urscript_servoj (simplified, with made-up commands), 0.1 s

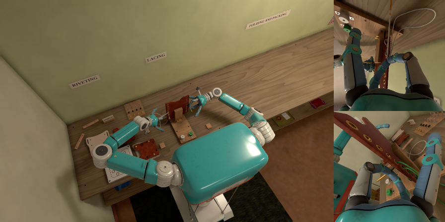R joints 32 35 -29 92 -62 58 -69, 460 -72 169, 0 99 -14, -1 -14 -99, 0, tips 0 -6 112, 90 0 114, 0 7 112, -89 0 114. L joints 78 73 -86 121 90 -28 -43, 449 153 171, 30 -63 -71, 35 77 -53, 0, tips 0 4 114, 76 0 122, 0 -6 115, -76 0 122. Torso joints 522. Base. Camera -244 330 1379, 51 -17 -84, -40 -92 -5
right: servoj([0.5603, 0.6063, -0.5007, 1.6129, -1.0809, 1.0180, -1.2120])
right: rq_move(255)
right: set_thumb([0.000, -0.006, 0.112])
right: set_index([0.090, 0.000, 0.114])
right: set_middle([0.000, 0.007, 0.112])
right: set_ring([-0.089, 0.000, 0.114])
left: servoj([1.3564, 1.2763, -1.4965, 2.1070, 1.5762, -0.4947, -0.7506])
left: rq_move(255)
left: set_thumb([0.000, 0.004, 0.114])
left: set_index([0.076, 0.000, 0.122])
left: set_middle([0.000, -0.006, 0.115])
left: set_ring([-0.076, 0.000, 0.122])
set_torso([0.522])
set_base([0.000, 0.000, 0.0000])

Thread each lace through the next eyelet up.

right: servoj([0.5613, 0.6056, -0.5008, 1.6107, -1.0804, 1.0187, -1.2128])
right: set_thumb([0.000, -0.003, 0.110])
right: set_index([0.089, 0.000, 0.114])
right: set_middle([0.000, 0.003, 0.110])
left: rq_move(254)
left: set_thumb([0.000, -0.007, 0.105])
left: set_middle([0.000, 0.009, 0.103])
left: set_ring([-0.075, 0.000, 0.122])
